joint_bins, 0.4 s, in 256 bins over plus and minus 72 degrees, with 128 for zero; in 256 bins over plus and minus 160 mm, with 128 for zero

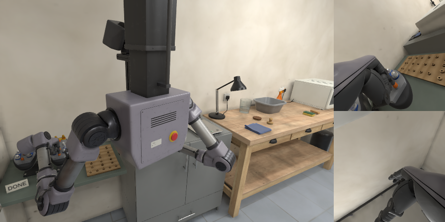R joints -46 18 139 42 64 -152, 239 -423 385, 2 -73 68, 82 40 41, 96, tips 15 -12 123, 26 105 124, 5 106 125, -16 106 122, -40 102 103. L joints 13 23 112 58 -73 -31, 550 245 192, 26 -25 -93, -65 67 -36, 0, tips 21 -44 80, 20 -47 124, 5 -43 74, -11 -40 66, -27 -37 60. Torso joints 476. Base. Camera -567 437 813, 69 -64 -34, -67 -74 3

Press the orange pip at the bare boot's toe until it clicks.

129 128 128 128 127 128 255 128 128 128 128 128 128 128 128 128 128 128 128 128 128 128 134 127 128 127 123 131 0 128 128 128 128 128 128 128 128 128 128 128 128 128 128 128 128 128 128 128
